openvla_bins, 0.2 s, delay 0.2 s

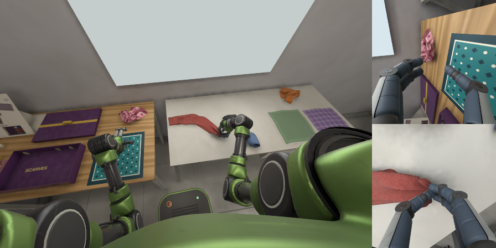R 260 75 914, 0 55 84, 76 54 -35, 0, tips 0 -5 145, 12 -1 145, -12 3 147. L -366 67 765, -10 -36 93, 7 93 37, 42, tips 0 30 145, 12 -29 147, -12 -29 147. Base. Head -11 57. Camera 1640, 0 -54 -84

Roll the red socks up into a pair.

128 127 128 128 128 128 0 128 128 128 128 128 128 128 128 128 128 132 134 128 128 128 86 128 128 128 128 128 128 128 128 128 128 128 128 128 128
